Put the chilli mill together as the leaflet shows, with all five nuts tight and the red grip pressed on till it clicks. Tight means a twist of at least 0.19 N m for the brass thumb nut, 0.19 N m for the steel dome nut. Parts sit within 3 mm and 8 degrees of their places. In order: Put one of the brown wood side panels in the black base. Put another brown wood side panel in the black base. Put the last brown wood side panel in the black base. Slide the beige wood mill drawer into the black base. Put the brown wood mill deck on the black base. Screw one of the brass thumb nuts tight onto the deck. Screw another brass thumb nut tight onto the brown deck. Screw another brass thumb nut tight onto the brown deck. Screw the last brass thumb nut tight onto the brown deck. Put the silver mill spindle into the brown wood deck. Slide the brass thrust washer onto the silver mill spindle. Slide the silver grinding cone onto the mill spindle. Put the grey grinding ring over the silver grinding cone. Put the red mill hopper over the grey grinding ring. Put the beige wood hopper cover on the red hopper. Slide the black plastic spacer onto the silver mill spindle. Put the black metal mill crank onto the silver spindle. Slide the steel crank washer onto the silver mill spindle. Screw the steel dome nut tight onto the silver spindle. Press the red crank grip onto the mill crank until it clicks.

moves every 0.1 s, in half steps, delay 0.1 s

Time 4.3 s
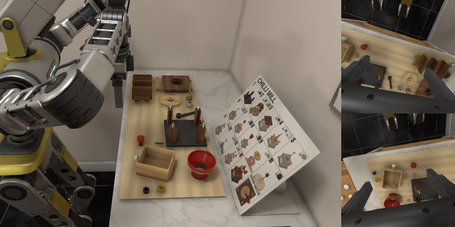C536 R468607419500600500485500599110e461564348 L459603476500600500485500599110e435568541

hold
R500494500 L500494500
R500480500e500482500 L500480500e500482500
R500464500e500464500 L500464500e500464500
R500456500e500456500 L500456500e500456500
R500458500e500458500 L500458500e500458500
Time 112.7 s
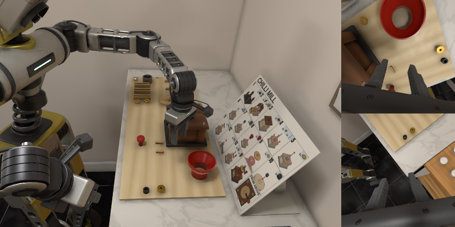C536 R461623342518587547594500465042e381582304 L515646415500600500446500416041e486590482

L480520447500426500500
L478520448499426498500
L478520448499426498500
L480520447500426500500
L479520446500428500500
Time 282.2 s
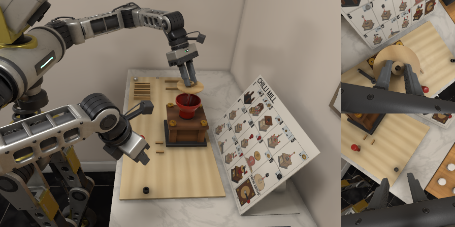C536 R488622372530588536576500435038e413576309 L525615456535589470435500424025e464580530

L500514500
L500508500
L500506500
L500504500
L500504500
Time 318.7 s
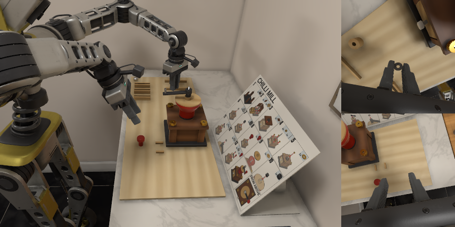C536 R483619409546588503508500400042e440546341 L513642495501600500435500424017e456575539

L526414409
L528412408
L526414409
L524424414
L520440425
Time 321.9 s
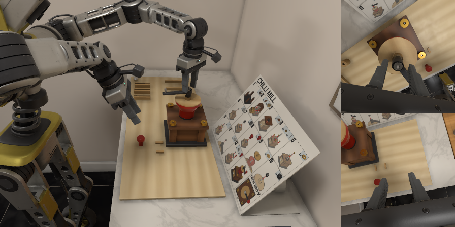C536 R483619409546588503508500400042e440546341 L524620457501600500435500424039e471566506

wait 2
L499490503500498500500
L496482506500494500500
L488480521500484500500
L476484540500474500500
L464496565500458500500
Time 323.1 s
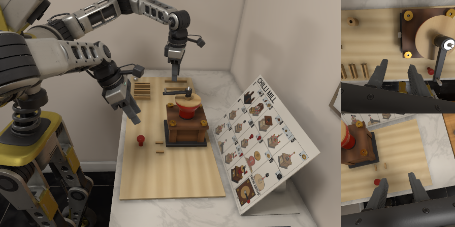C536 R483619409546588504508500400042e440546341 L511621481501600500488500401042e459565532

L444542599501432502500e428524577
L446542598500432500500e423528571
L445542596500432500500e421536563
L444542599501432502500
L444540599501434502500
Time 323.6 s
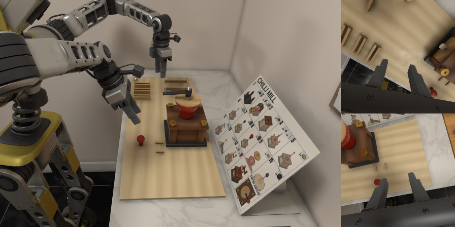C536 R483619409546589504508500400042e440546341 L495633508501600500551499414042e438573553

L445542596501434502500
L445542596501432502500
L444542599500432500500
L444542599500432500500
L445542596501434502500
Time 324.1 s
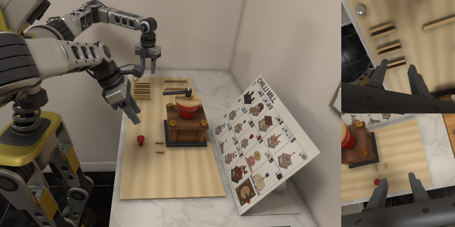C536 R483619409546588504508500400042e440546341 L480645535501600500592499462042e413588563

L447542595501434502500e428544498
L448542592500436500500e435544493
L456540577502446499500
L464538561503460501500
L478528539501474502500
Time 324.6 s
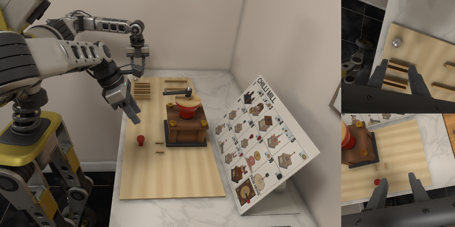C536 R483619409547588504508500400042e440546341 L466656560501600500598500521042e394600563

L491518519500486500500
L496508506
L498502501
hold
L502500499
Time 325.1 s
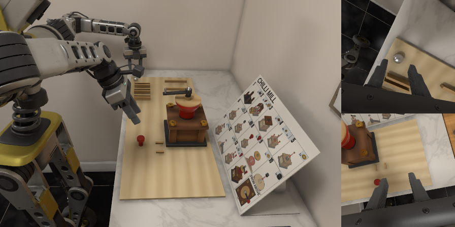C536 R483619409546588503508500400042e440546341 L463661565500600500594500534042e391601562

hold
hold
L500508500
L502516499
L501530497
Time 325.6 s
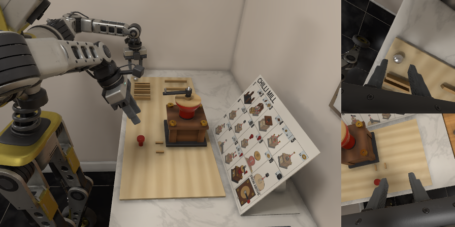C536 R483619409546588503508500400042e440546341 L463661565500600500594500534042e391601562

L501540497
L502540499
L502536499e513480505
L500524500e513476505
L500512500
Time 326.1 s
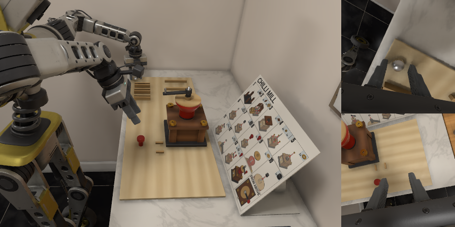C536 R483619409546588503508500400042e440546341 L463671565500600500594500534042e394598563

L500504500
hold
hold
L500500500500500500460
L500500500500500500460
L500500500500500500460
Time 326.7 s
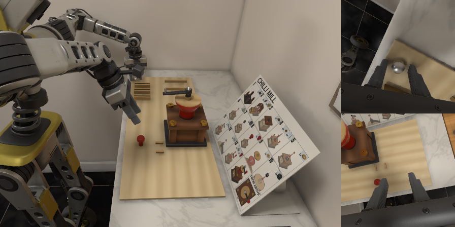C536 R483619409546588503508500400042e440546341 L463673565500600500594500534028e394596563

L500500500500500500490
L500500500500500500490
L500500500500500500490
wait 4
L501494497
L505486491
L513472476500502500500
L524460460
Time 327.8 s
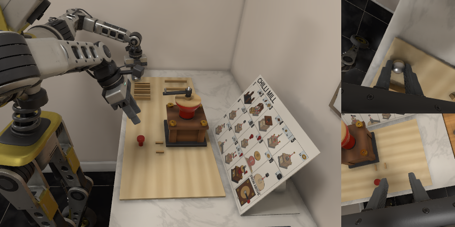C536 R483619409546588503508500400042e440546341 L464671564500600500594500534024e394596563

L536450439500504500500
L545444422500506500500
L551442410500506500500
L552442408498504501500
L552442408498504501500
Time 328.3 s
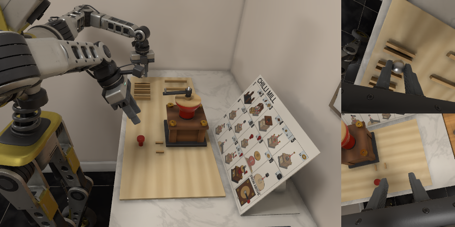C536 R483619409546588503508500400042e440546341 L475656544500600500596500529024e404592564

L552442408500506500500
L554442407500506500500e587454478
L552444408500506500500
L553442409500506500500
L552444408498506501500
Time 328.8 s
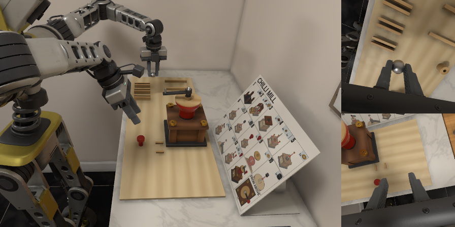C536 R483619409547588503508500400042e440546341 L489640518500600501597500524024e428581559

L554442407497506499500
L552442408499506498500
L552442408e570452432
L552444408500504500500
L552442408499506498500
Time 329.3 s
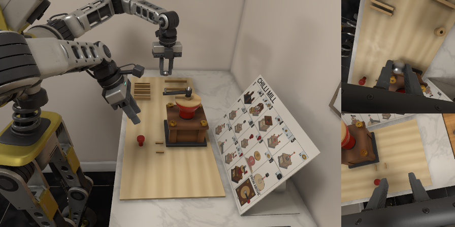C536 R483619409547588503508500400042e440546341 L504624492500600500598500520024e449568543

L552444408499506498500
L552444408500506500500
L551446410500506500500
L547452416499506498500
L542464428499504498500
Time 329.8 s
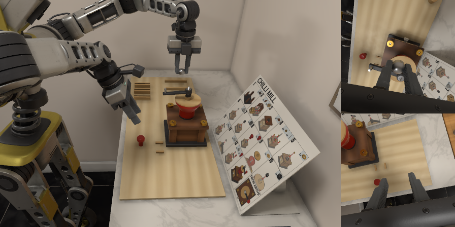C536 R483619409546588503508500400042e440546341 L517610469499600500599501515024e465560518

L531482448
L520498467499502498500
L510508484
L503510497
L500508500
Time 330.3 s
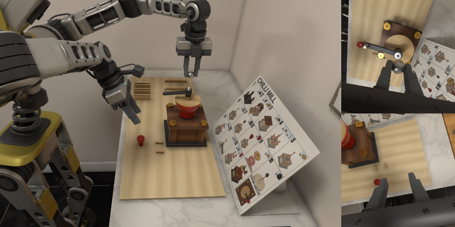C536 R483619409546588503508500400042e440546341 L524606456500600500599500512024e469560503

hold
hold
hold
R500498515500500496497
R502496532501500488497
R504494560502500477500
